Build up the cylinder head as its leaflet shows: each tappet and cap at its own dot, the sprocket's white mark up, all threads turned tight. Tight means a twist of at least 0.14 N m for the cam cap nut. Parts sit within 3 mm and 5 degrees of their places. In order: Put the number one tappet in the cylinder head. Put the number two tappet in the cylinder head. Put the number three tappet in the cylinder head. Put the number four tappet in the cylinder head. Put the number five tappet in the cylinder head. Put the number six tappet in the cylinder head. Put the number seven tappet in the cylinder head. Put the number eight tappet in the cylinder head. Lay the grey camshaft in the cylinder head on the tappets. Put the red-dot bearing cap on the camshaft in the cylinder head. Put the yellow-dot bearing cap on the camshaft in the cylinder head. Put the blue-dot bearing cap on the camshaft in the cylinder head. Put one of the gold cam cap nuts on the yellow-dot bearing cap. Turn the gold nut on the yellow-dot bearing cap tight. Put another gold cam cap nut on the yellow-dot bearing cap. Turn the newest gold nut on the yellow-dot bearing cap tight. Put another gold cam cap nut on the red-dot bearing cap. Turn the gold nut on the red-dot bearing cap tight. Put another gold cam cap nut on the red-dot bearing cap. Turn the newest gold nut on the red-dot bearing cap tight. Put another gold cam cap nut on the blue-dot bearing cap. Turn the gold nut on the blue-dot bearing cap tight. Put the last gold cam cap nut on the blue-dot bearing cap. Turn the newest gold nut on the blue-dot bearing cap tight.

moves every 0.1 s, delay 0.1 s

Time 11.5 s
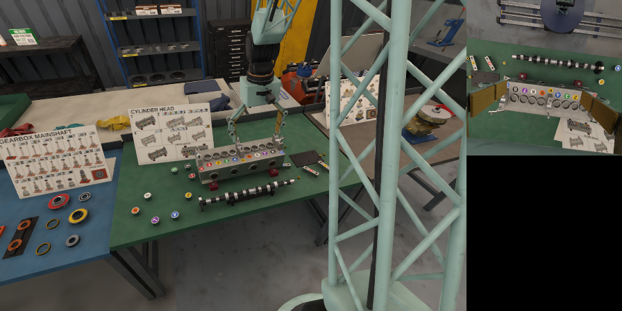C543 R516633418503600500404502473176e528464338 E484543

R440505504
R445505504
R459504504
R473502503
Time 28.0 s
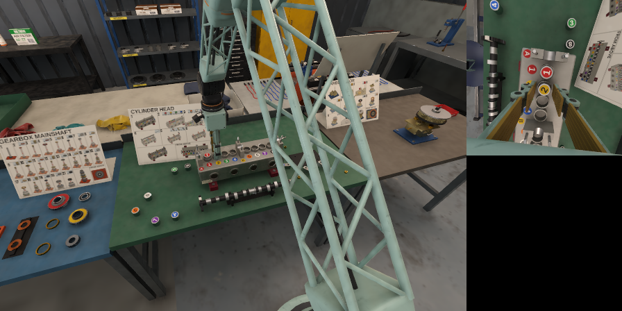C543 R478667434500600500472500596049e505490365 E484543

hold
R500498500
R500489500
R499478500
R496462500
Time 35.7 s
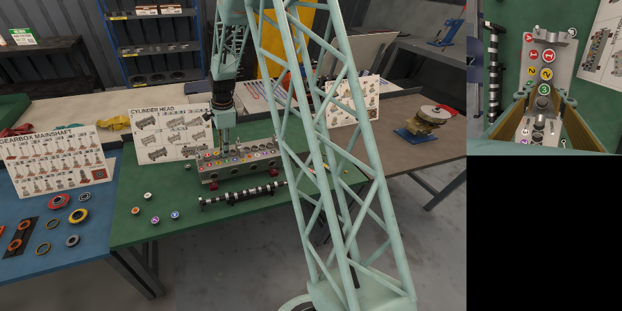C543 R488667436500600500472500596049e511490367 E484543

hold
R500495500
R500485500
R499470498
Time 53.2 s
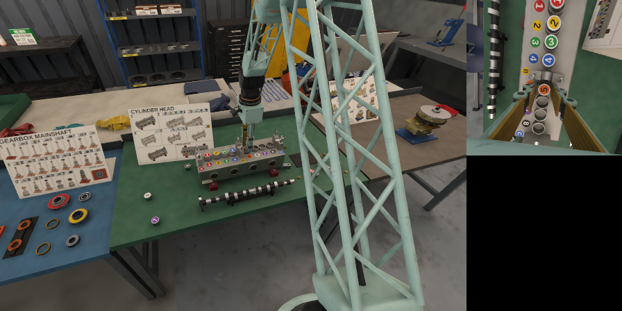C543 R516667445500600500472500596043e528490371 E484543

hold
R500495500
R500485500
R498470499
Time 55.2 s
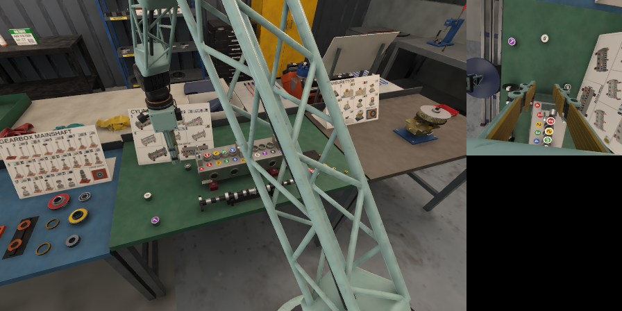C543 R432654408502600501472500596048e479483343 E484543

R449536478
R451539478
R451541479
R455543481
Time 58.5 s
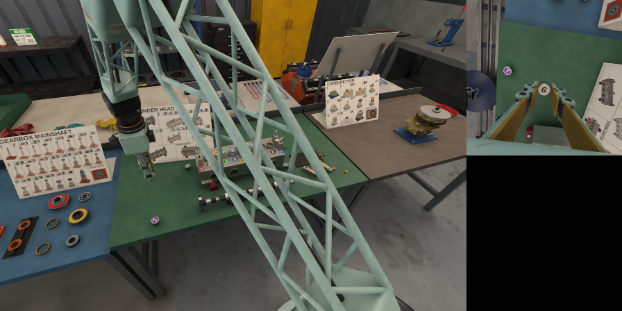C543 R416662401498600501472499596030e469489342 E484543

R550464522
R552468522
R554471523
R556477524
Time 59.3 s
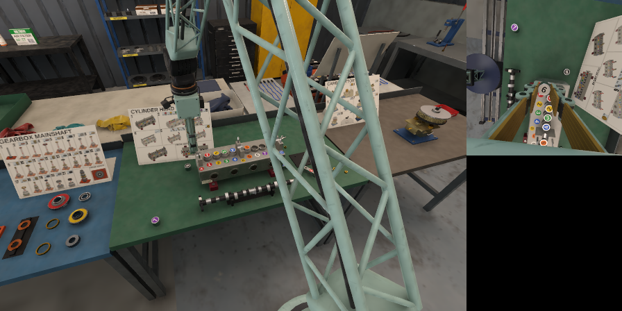C543 R459642419498600500471500596030e498475344 E484543

R560499526
R561501526
R560500526
R561500526
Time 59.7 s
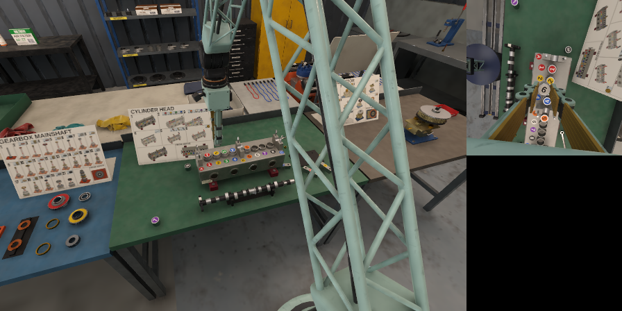C543 R488641431498600499472500596030e516475351 E484543

R561500526
R561501526
R559503525
R552510522
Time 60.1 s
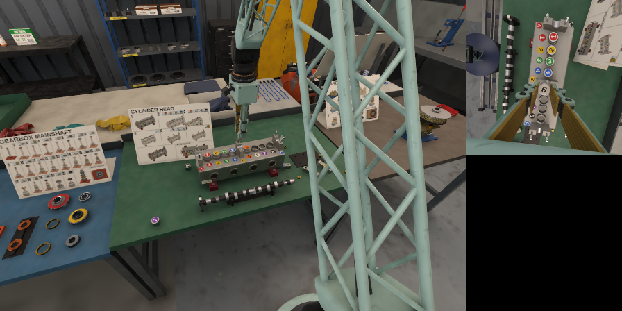C543 R513641442498600499471500596030e529477357 E484543

R543521518
R527533512
R512539506
R503535502
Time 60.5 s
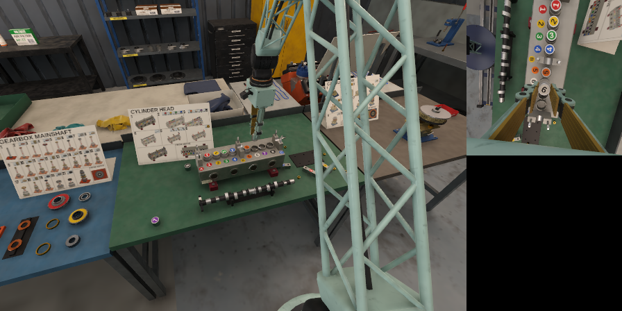C543 R526653447498600499472501596030e535484366 E484543

R501525500
R500512500
hold
hold
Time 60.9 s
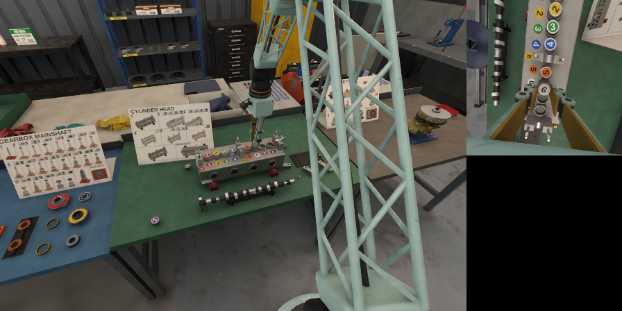C543 R526660448500600500472500596030e534488369 E484543

hold
R500505500
R500509500
R500511500
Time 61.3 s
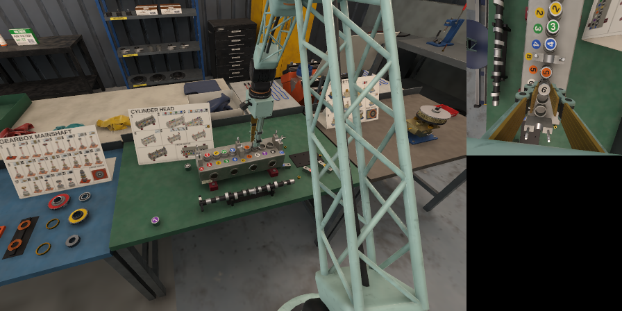C543 R526661448500600500472500596030e534488370 E484543

R500509500
R500508500
R500508500
R500505500
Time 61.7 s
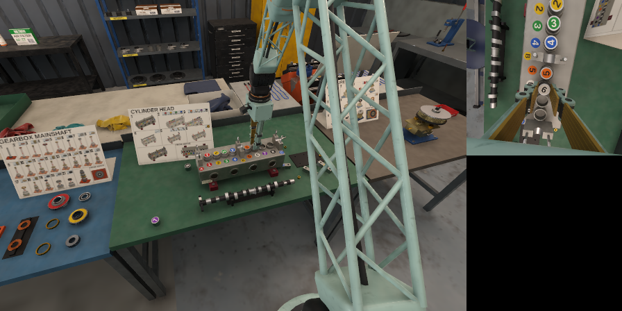C543 R526666448500600500472500596030e534491372 E484543

hold
hold
R500501500500500500518
hold
hold
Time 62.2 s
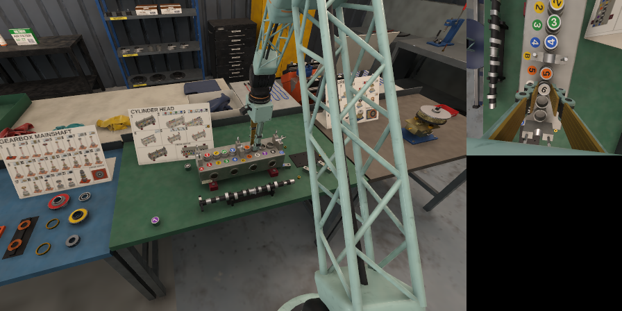C543 R526666448500600500472500596032e534491373 E484543

hold
R500494500
R500484500
R498468498
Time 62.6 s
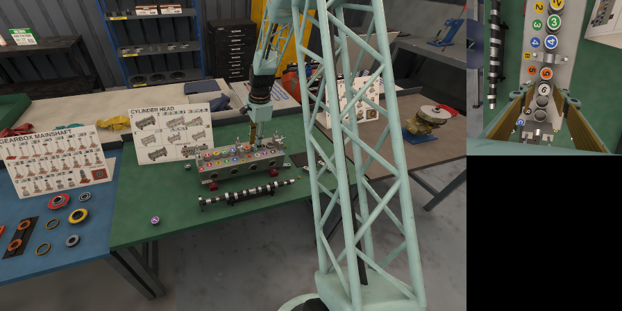C543 R526665447500600500472500596048e534489371 E484543

R494454496
R482455485
R464471472
R451488463
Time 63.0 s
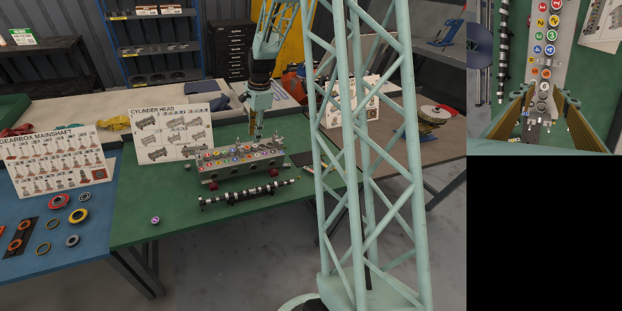C543 R522649445499600501472499596048e533481362 E484543

R446497458
R446502457
R445504458
R446507457
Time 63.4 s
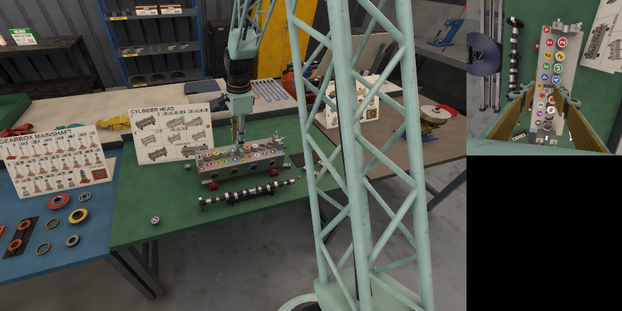C543 R501646428501600502472499596048e521474351 E484543

R446509457
R447512458
R447515459
R448519459
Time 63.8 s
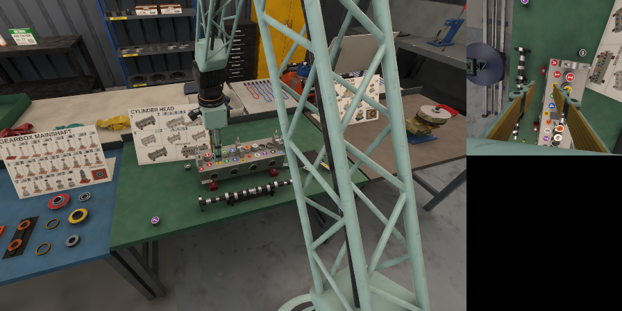C543 R478650410501600502472499596048e507472343 E484543

R449523460
R449525459
R450526460
R450526461
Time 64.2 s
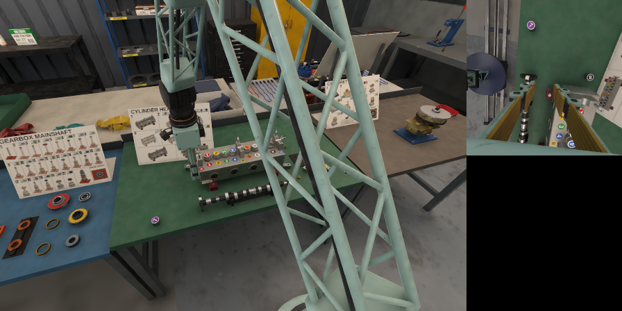C543 R454660391502600501472499596048e486476338 E484543

R450527460
R450527460
R450526460
R453529463
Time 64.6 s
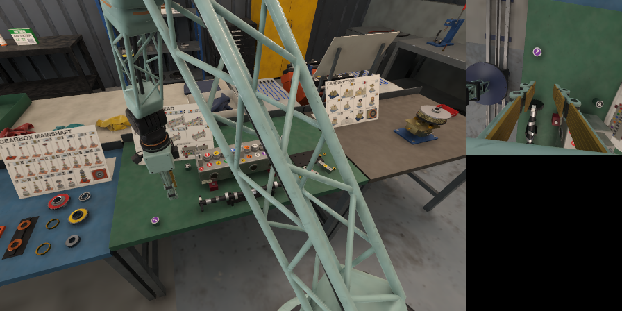C543 R435670377502600501472499596048e473481334 E484543

R460535468
R471535477
R484530487
R494519495
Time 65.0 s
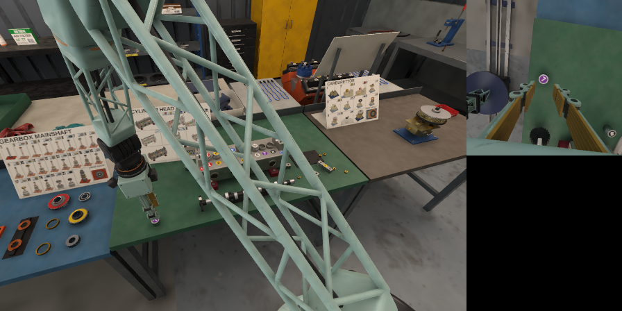C543 R419683363502600501472500596048e456491331 E484543

R499510499
hold
hold
hold
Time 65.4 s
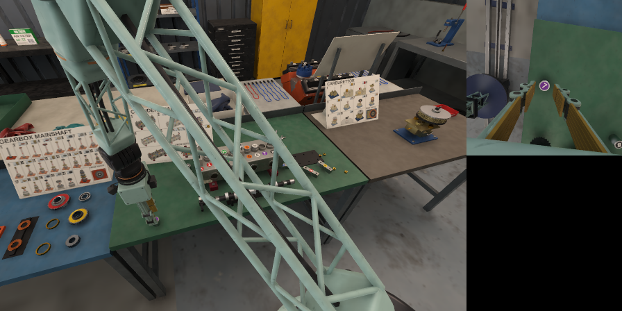C543 R417688362500600500472500596048e453495333 E484543

R500508500
R500516500
R499520500
R499517500500500500472
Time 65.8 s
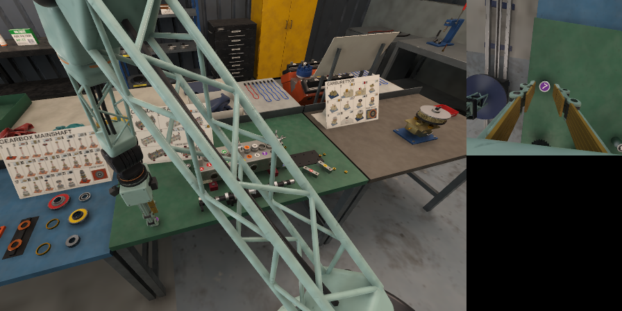C543 R417693362500600500472500596048e450499335 E484543

R500511500
hold
hold
hold
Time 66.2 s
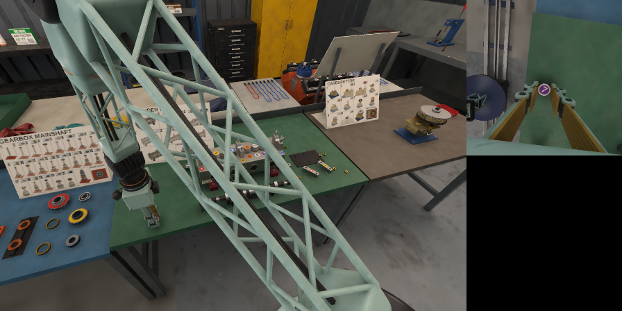C543 R417697362500600500472500596031e448501336 E484543

hold
R500498500
R500489500
R500477500
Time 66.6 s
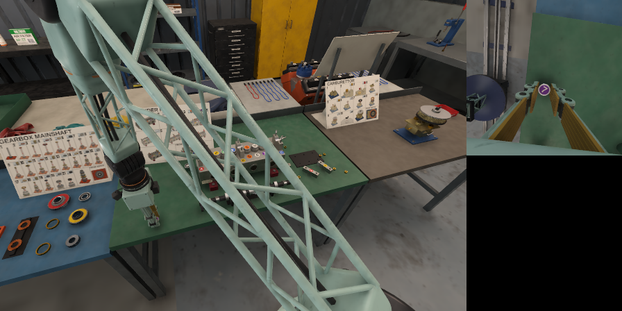C543 R417696362500600500472500596030e449500335 E484543

R502461501
R506450505
R520449514
R534457525
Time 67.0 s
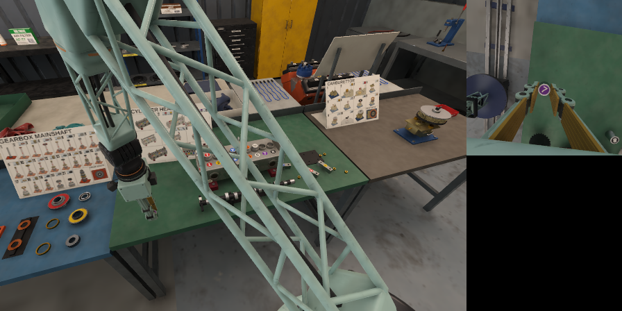C543 R418681363499600501472499596030e457490331 E484543

R544469533
R549475536
R551479538
R552479538
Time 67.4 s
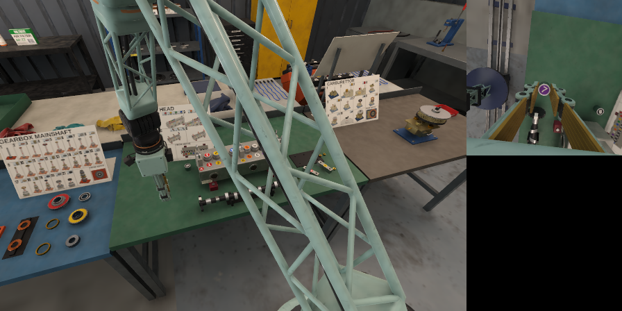C543 R438665378498600499472500596030e480477335 E484543

R552479538
R551479538
R551479538
R551479537
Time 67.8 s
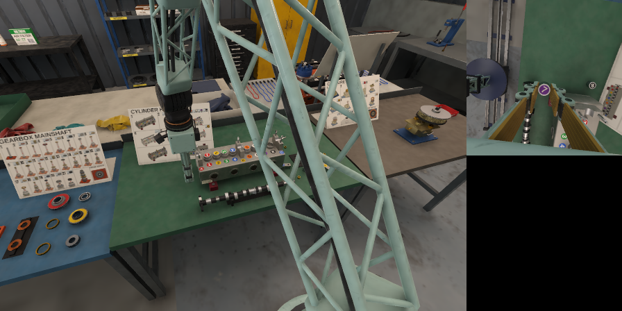C543 R459656394498600499472500596030e497472339 E484543

R552480538
R552481539
R553485539
R553487539
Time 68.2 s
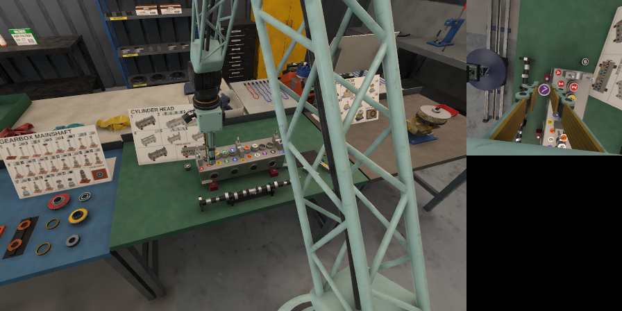C543 R481647410498600499472500596030e512470343 E484543

R554490539
R554492540
R554495541
R555497540
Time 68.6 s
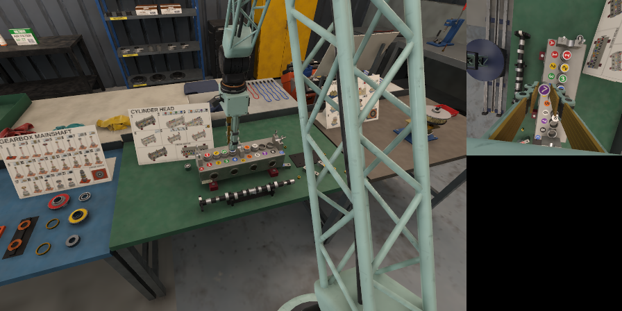C543 R503642427498600499471501596030e525472350 E484543

R555499540
R554501539
R548509536
R540518530
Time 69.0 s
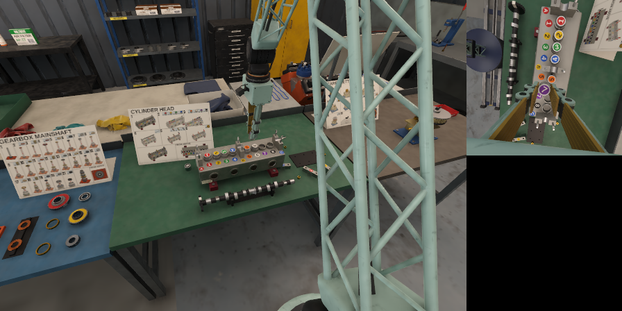C543 R526642443498600498471501596030e537478360 E484543

R526531519
R513539509
R504536503
R501527500
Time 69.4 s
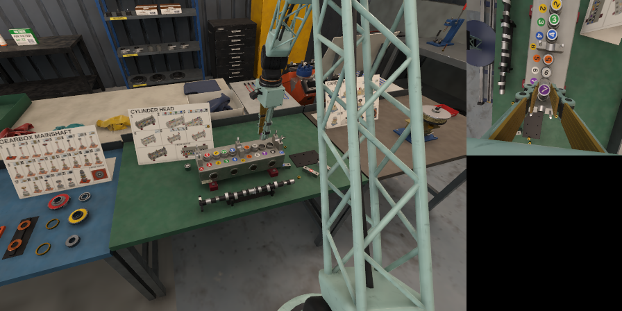C543 R535655450499600498472501596030e540487369 E484543

R500514499
hold
hold
hold
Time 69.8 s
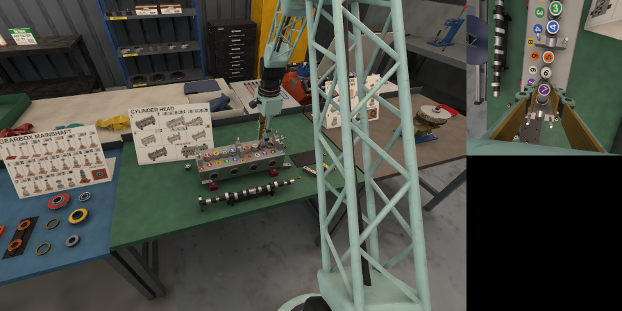C543 R536660450500600500472500596030e540489371 E484543

R499505500
R499509500
R500511500
R500510500
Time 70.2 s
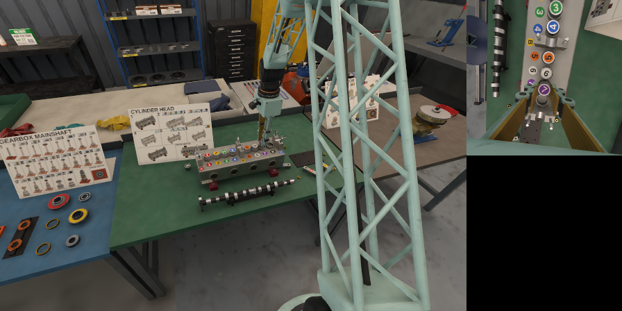C543 R535662450500600500472500596030e540490372 E484543

R500510500
R500509500
R500505500
hold
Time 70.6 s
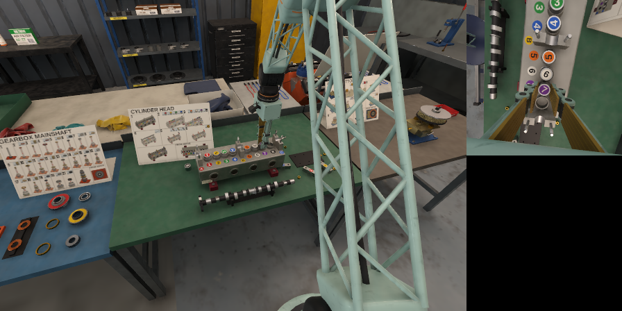C543 R535667450500600500472500596030e540492374 E484543

hold
R500500500500500500518
hold
hold
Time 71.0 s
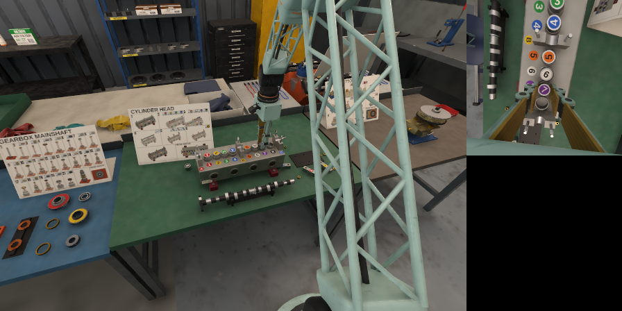C543 R535667450500600500472500596038e540492374 E484543

hold
R500498500
R500489500
R499477500
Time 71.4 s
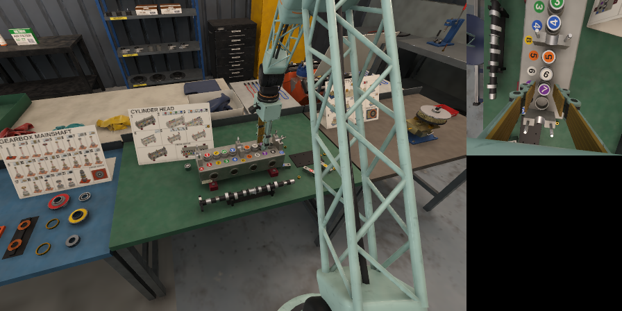C543 R535665450500600500472500596048e540491373 E484543

R496461499
R488452499
R467460497
R447478495
